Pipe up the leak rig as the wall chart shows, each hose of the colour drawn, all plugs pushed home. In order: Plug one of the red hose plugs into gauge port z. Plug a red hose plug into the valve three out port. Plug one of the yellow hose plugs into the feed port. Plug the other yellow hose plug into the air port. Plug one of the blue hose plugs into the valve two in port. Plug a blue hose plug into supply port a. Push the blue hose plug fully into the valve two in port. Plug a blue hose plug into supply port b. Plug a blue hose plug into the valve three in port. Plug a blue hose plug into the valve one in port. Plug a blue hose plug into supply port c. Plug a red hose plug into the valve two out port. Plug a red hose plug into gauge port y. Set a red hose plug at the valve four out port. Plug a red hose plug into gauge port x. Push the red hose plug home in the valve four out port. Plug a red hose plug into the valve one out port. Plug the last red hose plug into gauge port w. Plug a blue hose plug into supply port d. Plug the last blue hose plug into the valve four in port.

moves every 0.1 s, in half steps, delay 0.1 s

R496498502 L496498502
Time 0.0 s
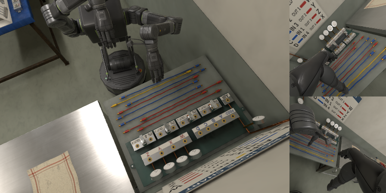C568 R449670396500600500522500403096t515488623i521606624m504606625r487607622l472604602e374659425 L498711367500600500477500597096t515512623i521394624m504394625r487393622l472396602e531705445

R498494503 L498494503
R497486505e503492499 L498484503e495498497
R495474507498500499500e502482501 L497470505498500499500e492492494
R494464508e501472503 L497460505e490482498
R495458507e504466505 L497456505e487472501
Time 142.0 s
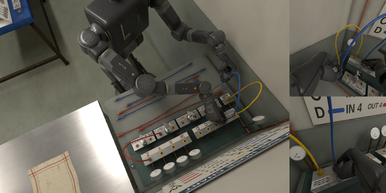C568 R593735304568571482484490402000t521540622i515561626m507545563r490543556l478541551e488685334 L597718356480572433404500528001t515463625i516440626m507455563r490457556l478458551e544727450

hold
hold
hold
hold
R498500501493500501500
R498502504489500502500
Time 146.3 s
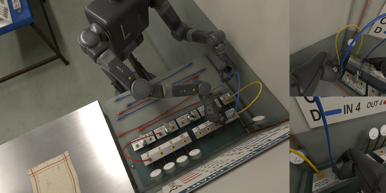C568 R591731304569572489484500401002t526541620i515569627m507545563r490543556l478541551e484686329 L597718356480572433404499528001t515463625i516440626m507455563r490457556l478458551e544727450

Rt491485504i500502499m500499506l500499503
R497498503t488482504i500501499m500500506r500497504l501498506
Rt493489503m499500506r500499505l501499504
Rm500500502r500499505
Rt500499500i500499500m500500502r500500504l500500502
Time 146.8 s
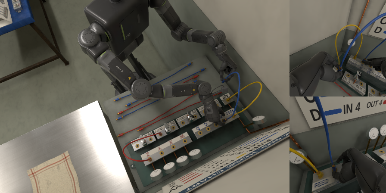C568 R591731304568572489484500401020t515523624i515571625m506544571r490540563l478540557e484686329 L597718356480572433404499528001t515463625i516440626m507455563r490457556l478458551e544727450

Rm500500502
Rm500499503r500500501 Lt501482494
R498498501m500500502l501500501
Rm500500501
R497496503
Rl500499501
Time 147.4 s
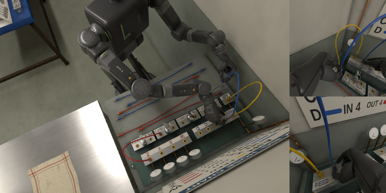C568 R591731304569572489484500401019t515523624i515571625m507544574r490540566l479540559e484686329 L597718356480572433404499528001t514463625i516440626m507455563r490457556l478458551e544727450

hold
R497498500
hold
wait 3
R502502499t500504500i500494500
R507508496
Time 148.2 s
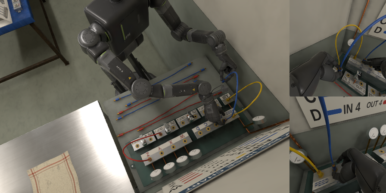C568 R591731304569572489484500401019t515523624i515570626m507544574r490540566l479539560e484686329 L597718356480572433404499528001t514463625i516440626m507455563r490457556l478458551e544727450

R509510495t500504500
R508508493i500496499
R505504496t501510498i502488497m500500499r500500498l500501498
Rt501500500i500499500m500500501r500500501l500501500
Rt501506498i501495498m500500499r500500499l500500499
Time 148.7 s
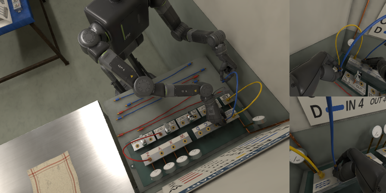C568 R594733303568572489484500401005t516532623i516559624m507544573r490540565l478539559e487686333 L597718356480572433404499528001t514463625i516440626m507455563r490457556l478458551e544727450

Rt499497501i499507501m500500501r500500501l500500501
Ri499505501
Ri499506502
Rt500503501i500497501 Lt503482493
Rt500505500
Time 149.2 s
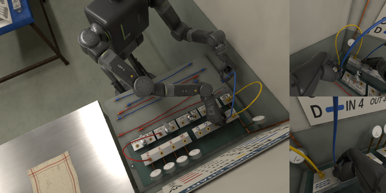C568 R594733303568572489484500401011t515529624i515565626m507544574r490540566l478539560e487686333 L597718356480572433404499528001t514463625i516440626m507455563r490457556l478458551e544727450

Rt500506500i501493500
Rt500506500i501493500
Rt500501500i501493500
Rt501507498i501492498
Rt502521492i504479491m500500497r500500498l501500498
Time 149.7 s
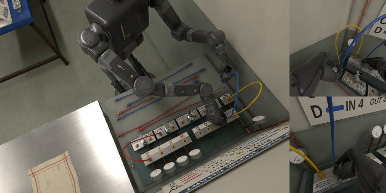C568 R594733303569572489484500401004t515532625i516558627m507544574r490540566l478539560e487686333 L597718356480572433404500528001t515463625i515440626m507455563r490457556l478458551e544727450

Rt504535484i506469482r500500497
Rt505538480i506465478m500500497l501500497
Rt505537481m500500497r500500497
Rm500500497r500500497l501500498
Rt507535482m500500497l500500498
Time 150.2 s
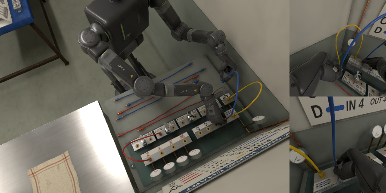C568 R594733303569572489484500401000t513535624i516557626m507544570r490540562l479539556e487686333 L597718357480572433404499528001t515463625i515440626m507455563r490457556l478458551e544727450

Ri507465480m500500497r500500497l500500498
hold
Rt508535482m500500497r500501497l500501498
hold
Rm500500497l500501498
Rm500501498r499501499l500501498
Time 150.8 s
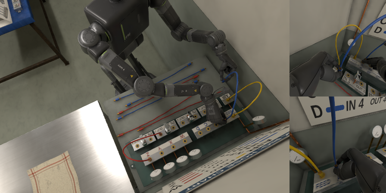C568 R594733303569572489484500401000t514535624i516557626m507544565r491541558l479540553e487686333 L597718356480572433404499528001t515463625i515440626m507455563r490457556l478458551e544727450

hold
R497498500497500500500t508538480i508463477m500501499r499501499l500501499
R498496501493500501500t508539479r500501499
R498500504490500501500
R498510504r500501499
R495520504
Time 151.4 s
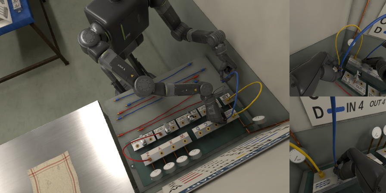C568 R594733303568572486484496401001t514535624i516557626m507545563r490542556l478542551e487687334 L597718356480572433404499528001t515463625i515440626m507455563r490457556l478458551e544727450

R495528504
R495534504
R497538505
R497536508t501537480i508461476
R498532507503500503500
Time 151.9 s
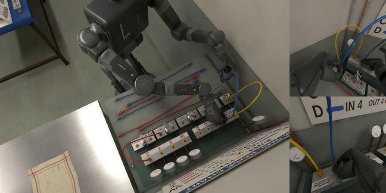C568 R593736303569571485484494401000t521537623i516558626m507545563r490543556l478542551e488689335 L596718357481572433404500528001t515463625i515440626m507455563r490457556l478458551e544727450

R500522506
R501510502e505494503
R502504499
R502504499
hold
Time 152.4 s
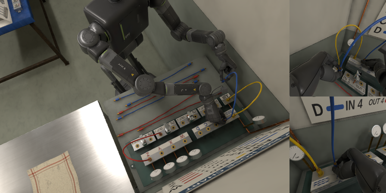C568 R594736304569571485484494401000t521537623i516558626m507545563r490543556l478542551e488688335 L597718356480572433404500528001t515463625i515440626m507455563r490457556l478458551e544727450

hold
hold
hold
R500502500t501530485i507467482
R500498500t500512496i502486495
Rt500499500i500501500
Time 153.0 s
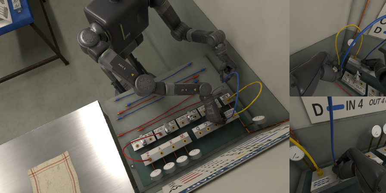C568 R594736303568572485484495401001t520536624i516558626m507545563r490543556l478542551e488687335 L597718356480572433404500528001t515463625i515440626m507455563r490457556l478458551e544727450

R498496501t500499500
R490488503t500499500i500502500
R478476505t500499500i500502500
R461458507t499496499i499505499m500500501r500500501l500500501
R445446513t497493500i499506499m500498504r500500503l500498504
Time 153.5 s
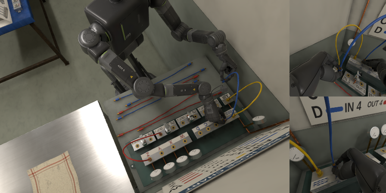C568 R591733304568572486484495401005t520534624i516562626m507545563r490543556l478542551e486687332 L597718356480572433404499528001t515463625i515440626m507455563r490457556l478458551e544727450

R435458514t496494501m500497506r500497505l500499503
R429478516i500502500m500499504r500498506l501498505e448494452
R418490518t497499500m500500503r500499503l500500503e440496452
R408490521i500499500m500500502r500500502l500500503e433496452 L495498497
R402490521t499500500r500500502l500500502 L474496482499498498500e495502494
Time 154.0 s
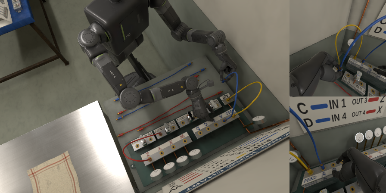C568 R573725308568572485484495401013t516527624i515567625m507543569r490540562l478540557e472685318 L597718356480572433404499528001t515463625i515440626m507455563r490457556l478458551e544727450

R400490522m499500502 L449492465e499498496
R400490522m499500502r500500502 L427492452500496497500e505494493
R400490525m500500502r500500502l501500501 L418490444500496497500e508490485
R403492528m500500502r500500502 L412492438500496497500e511486480
R404492533m500500502 L413494435499498498500t503479492i505523490e519478473
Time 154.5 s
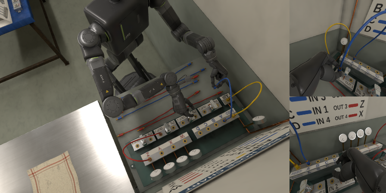C568 R545723314568572486484495401013t515527624i515567625m506542572r490540565l479540559e450684307 L579717343484572433403502525001t515463625i515440626m507455563r490457556l478458551e545725447

R407492543l500499501 L419500433499498498500t503475490i505527488e522472468
R417496553m500501502 L430512431499498498500t504472488i506530486e521468460
R429498556 L446528425499498498500t504473488i506528487e509472452
R444500551 L464546425t503479492i504522491e485486449
R463500537 L478560440500500500500t503475489i505526488e472502461
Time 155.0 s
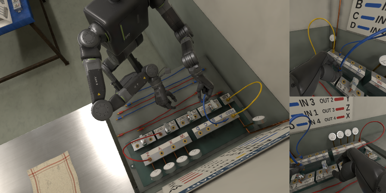C568 R526722325568572486484495401013t515527624i515567625m506543574r490540566l478539560e441685305 L564721326487572432403503523000t515463625i516441626m507455563r490457556l478458551e549720439

R483500520 L486568459t504471487i506529486e470510478
R495500510 L493572477t504468485i506532483e474516491
L497570487t505465482i507535480e477516498
L498564494t505463481i508536479e480516501
L499554496t505466483i507534482e484512500
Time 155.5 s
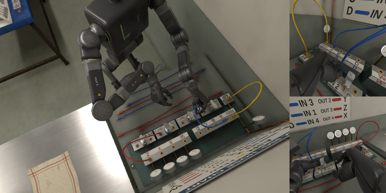C568 R522722328568572486484495401013t515527624i515567625m506543574r490540566l478539560e440687305 L561741316486572432403503523000t515463624i516441625m507455563r490457556l478458551e541722433

L499534498t504474489i505527488m500500499r500499499
L498514501t503482493i504519492
L498502501i503519493
Lt502482494
Lm500500501
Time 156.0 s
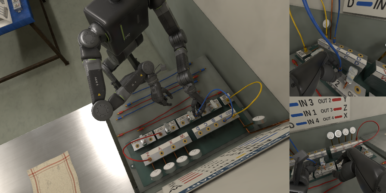C568 R522722328568572486484495401013t515527624i515567625m506543574r490540566l478539560e440687305 L561746316486572432403503523001t515464625i516441626m507455562r490456555l478458550e540723433

hold
hold
hold
R501498504 L501496504
R502498506 L502496506
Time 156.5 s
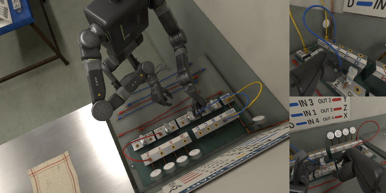C568 R522722328568572486484495401013t515527624i515567625m506543574r490540566l478539560e440687305 L561746316486572432403503523001t515464625i516441626m507455563r490456555l478458550e540723433

L502498506
hold
hold
hold
hold
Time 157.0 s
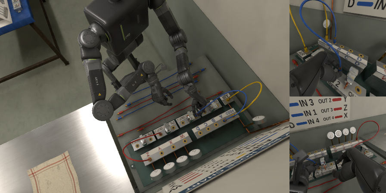C568 R523722328568572486484495401013t515527624i515567625m506543574r490540566l478539560e441687305 L561746316486572432403503523001t515464625i516441626m507455563r490456555l478458550e540724433

hold
hold
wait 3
L501504504499500498500
L501510507499500496500
L501510507
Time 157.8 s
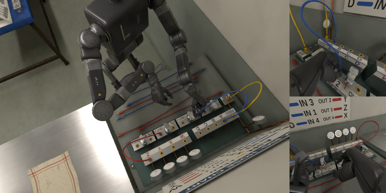C568 R523722328568572486484495401013t515527624i515567625m506543574r490540566l478539560e441687305 L561747316487572432403504523001t515464625i516441626m507455563r490456555l478458550e540724433

L498504504
L500504503
L500506503
L501508502
L498510501
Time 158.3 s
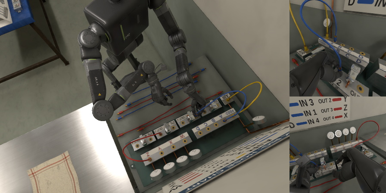C568 R523722328568572486484495401013t515527624i515567625m506543574r490540566l478539560e441687305 L561749317488572432403505523001t515464625i516441626m507455563r490456555l478458550e539725434

L498510501
L498512501t501478491i504523490r500501501
L500512500t501474489i505526488
Lt501471487i504529486
L501506502t501468485i502532483
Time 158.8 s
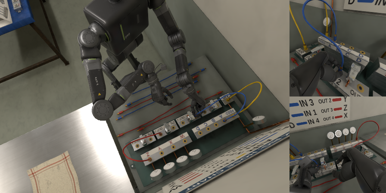C568 R523722329568572486484495401013t515527624i515567625m506543574r490540566l478539560e441687305 L561751316488572431403505523000t516463625i519441626m507455563r490457556l478458550e538725434

Lt504465482i506535480
Lt505464481i507536479
hold
Lt504464481
hold
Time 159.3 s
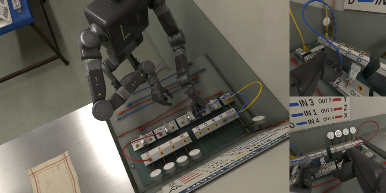C568 R523722328568572486484495401013t515527624i515567625m506543574r490540566l478539560e441687305 L561751316488572431403505523000t516463624i516441626m507455563r490457556l478458550e538725434

L500508503501500502500t505462479i509539477
L500514503501500504500t505461478i509539476
L500522506502500506500
L498530507
L497534505
L495538507
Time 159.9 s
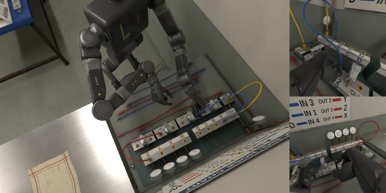C568 R523722329568572486484495401013t515527624i515567625m506543574r490540566l478539560e441687305 L561751316486571431403503523000t517461624i516440626m507455563r490457556l478458550e538725434

L495540507
hold
L498530504
L501518502e503496497
L503510500e506494495
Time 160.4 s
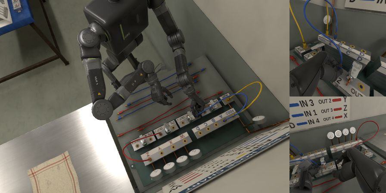C568 R522722329568572486484495401013t515527624i515567625m506543574r490540566l478539560e441687305 L561753317486570430403504523000t521459623i515438626m507455563r490457556l478458550e537726434

Le502496496
hold
R501498502
hold
L503510500
L503502500
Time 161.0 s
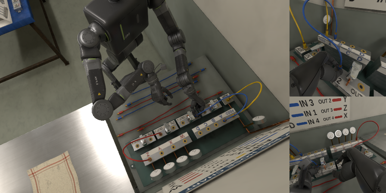C568 R522722329568572486484495401013t515527624i515567625m506543574r490540566l478539560e441687305 L561752316486571431403503523000t520459623i515438626m507455563r490457556l478458550e538725434

L500500500500498497500
L498500501498500489500
L497500503498500486500
Lt502464479i509542476
hold
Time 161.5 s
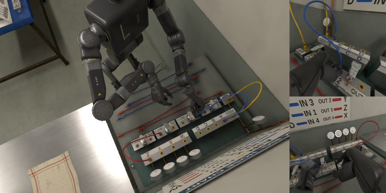C568 R523722329568572486484495401013t515527624i515567625m506543574r490540566l478539560e441687305 L561752316491572431403510523000t520459623i515438626m507455563r490457556l478458550e537726434

hold
hold
L498500501496500493500
L496502501495500485500
L494508502
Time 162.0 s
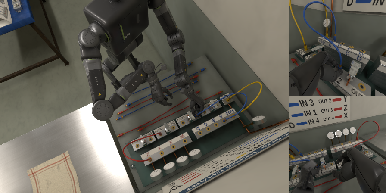C568 R523722329568572486484495401013t515527624i515567625m506543574r490540566l478539560e441687305 L561752316493571430403512523000t520459623i515438626m507455563r490457556l478458550e536726435

L495516504499500496500
L495524504
L495532504
L495536504t499468481
L495540504e497504503
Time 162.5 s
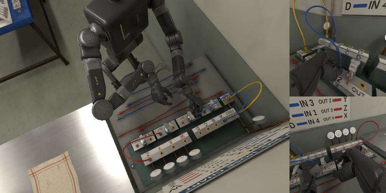C568 R522722329568572486484495401013t515527624i515567625m506543574r490540566l478539560e441687305 L560753317497569428404519522000t524455622i515435626m507455563r490457556l478458550e534728436

L497538505
L498532504
L501520502
L504510499
L506508498
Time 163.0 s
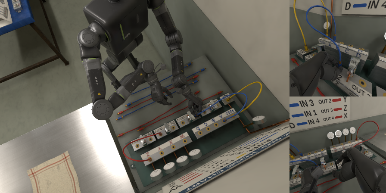C568 R522722329568572486484495401013t515527624i515567625m506543574r490540566l478539560e441687305 L559754317497570428404519522000t525452620i515433626m507455563r490457556l478458550e535728436

hold
hold
L504504499t497485493i504526492
L504498499t501500500i500501500
Lt500501500i500499500
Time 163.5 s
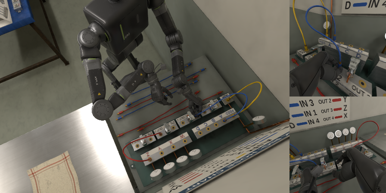C568 R522722329568572486484495401013t515527624i515567625m506543574r490540566l478539560e441687305 L560754317497570429404518522000t525453621i515433626m507455563r490457556l478458550e535728436

L503498500503500503500t500500499i500498499
L507486502503500510500t499500499i500497500
L511474506504500517500t499501499i500497500
L515466508504500523500t495513501i500494499m500501504r500501502l500502503
L513466510504500523500t492519502i501496499m500502507r500502506l500501503
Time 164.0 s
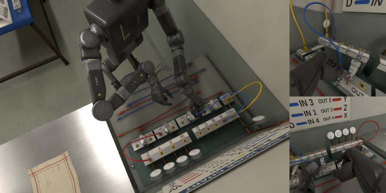C568 R523722328568572486484495401013t515527624i515567625m506543574r490540566l478539560e441687305 L561751317490572431403509523003t525459622i514429626m507455563r490457556l478458551e538726435

L508476506t489521502i500500499m500502507r500501505l501502506
L501490504501500504500t493510501i500503500m500500506r500501503l501501503
Lt498502500m500500505r500500502
Lt500498500m500500502r500500502l500500502
Lm499500502
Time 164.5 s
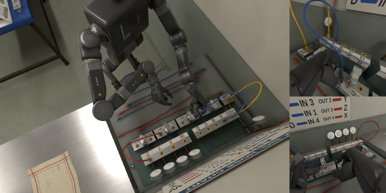C568 R523722329568572486484495401013t515527624i515567625m506543574r490540566l478539560e441687305 L562748318484572432403500523021t515478624i515429625m507457572r490459562l479460556e540724435

Lr500500502
Lt500499501i500503500r500501503l501501502
L499502498t500496500i500506500
L498508494
L497512490t500499500i500502500
L498510491t500490498i501509497m500500499r500500499l500500499
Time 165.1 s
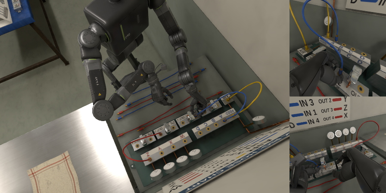C568 R523722329568572486484495401013t515527624i515567625m506543574r490540566l478539560e441687305 L562749317484572432403500523014t515474624i515434626m506457574r490460566l479461559e539724434

L496506495t500499500i500501500m500500501r499500500l500500501
Lt500497499i500504499m500499500l500499500
L500498503t501490497i502511497m500500498r500499498l500499498
Lt502480493i503521492m500500497r500500497
Lt502485495i503516494m500500497r500500497l501500497
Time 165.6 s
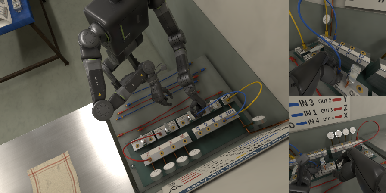C568 R523722328568572486484495401013t515527624i515567625m506543574r490540566l478539560e441687305 L562751316484572432403500523003t515466622i516441624m506457572r490459565l479460558e538724433

Lt499506502i499493502m500500502r500500502l500500502
Lt499507503i498491502m500500502r500500502l500500502
Lt500500501i499499500m500500503r500500502
Lt502481494i503518493m500500499r500500499l500500499
Lt504467486i506532486m500500497r500500497l500500497
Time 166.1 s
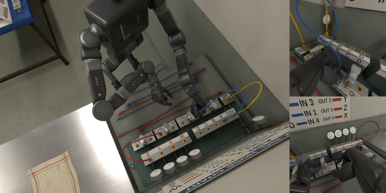C568 R523722329568572486484495401013t515527624i515567625m506543574r490540566l478539560e441687305 L562750316484572432403500523010t515471625i515436625m506457573r490460565l479460559e538724433

Lt499500500i500498501m500500501r500500501l500501501
Lt501487496i502510497m500500501r500500501l501500500
Lt503474489i504523489m500500498r500499498l501499499
Lt504467483i506531483r500500497l501499497
Lt504468484m500500497r500500497
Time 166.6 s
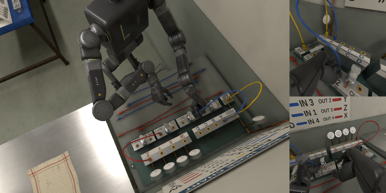C568 R523722329568572486484495401013t515527624i515567625m506543574r490540566l478539560e441687305 L562750316484572432403500523001t516464623i517441624m506457572r490460564l479460558e538724433

Lt504471487i505528486m500500497r500500497l500500498
Lt504470486i505529485m500500497l500500498
Lt503476490i504523489m500500497r500500497l500500498
Lm500500497r500499497l500499498
Lt503473488i504526487m500500497l500499498
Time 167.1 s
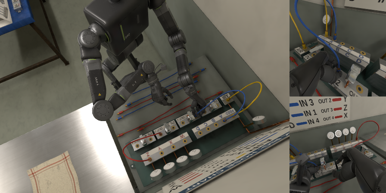C568 R523722328568572486484495401013t515527624i515567625m506543574r490540566l478539560e441687305 L561750315484572432403500523000t516463623i517442624m506456567r490460560l479460554e538724433

Lt504470485i504529484m500500497r500499498l500499498
Lt504468484i504531483m500499498r500499498
Ll500499499
Lm500499499r499499499
Lt505467483i506532482r499499500
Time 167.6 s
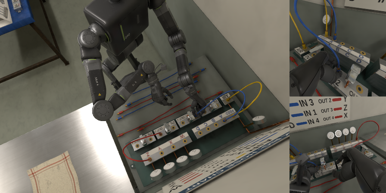C568 R523722328568572486484495401013t515527624i515567625m506543574r490540566l478539560e441687305 L561750315484572432403500523000t516463623i517442624m506455563r490458556l478458551e538724433

L498498501500500497500t505466482i506533481
L497500500499500493500t505465481r500499500
L496508501
L495516504t505469484i506530483e497502503
L497526505t505466482i507533481e497502503
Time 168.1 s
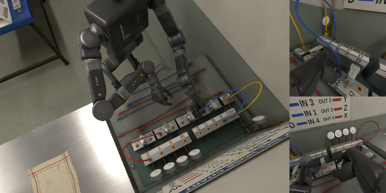C568 R523722329568572486484495401013t515527624i515567625m506543574r490540566l478539560e441687305 L561751315487572431403504523000t516462623i516442624m506455563r490457556l478458551e538725433

L497534505i507534480e494506502
L495538507e490508503
L495538510t501468483e490508503
L498532513t499471483i506532481e492508507
L501520520t498475485i506531482e498508510
